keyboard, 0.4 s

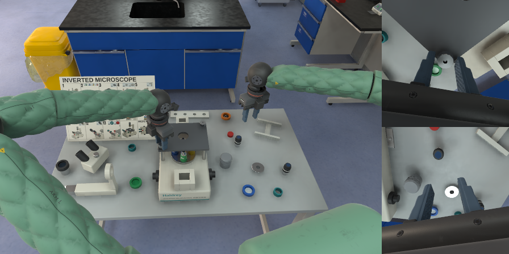R 257 747 811, 0 100 0, 91 0 42, 40. L -101 776 685, 0 100 0, 61 0 -79, 33. Camera 950, 1 71 71, 100 -2 0

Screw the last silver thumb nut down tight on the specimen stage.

L> q45
